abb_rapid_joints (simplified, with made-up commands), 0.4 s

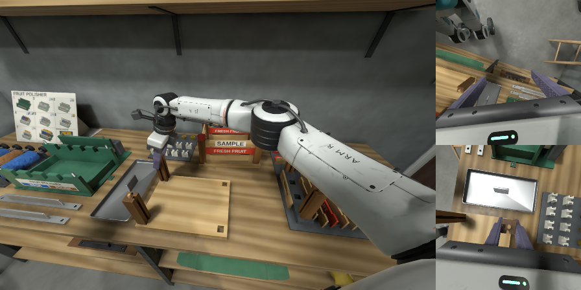R joints 93 0 -98 44 -75 68 -22, 628 50 122, 15 30 -94, 90 -44 0, 32. L joints 148 68 -125 104 114 -105 33, 381 381 298, 0 0 -100, 0 100 0, 128. Torso joints 342. Base. Camera 152 -29 526, 75 -27 -60, -34 -94 0
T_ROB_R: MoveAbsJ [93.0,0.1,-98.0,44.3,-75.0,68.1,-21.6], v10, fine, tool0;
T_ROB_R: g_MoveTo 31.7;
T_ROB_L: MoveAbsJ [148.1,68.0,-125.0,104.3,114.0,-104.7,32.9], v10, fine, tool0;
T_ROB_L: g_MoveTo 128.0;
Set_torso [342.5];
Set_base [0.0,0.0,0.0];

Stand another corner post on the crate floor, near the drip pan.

T_ROB_R: MoveAbsJ [93.2,0.3,-98.2,45.0,-75.4,67.6,-21.2], v10, fine, tool0;
T_ROB_R: g_MoveTo 53.7;
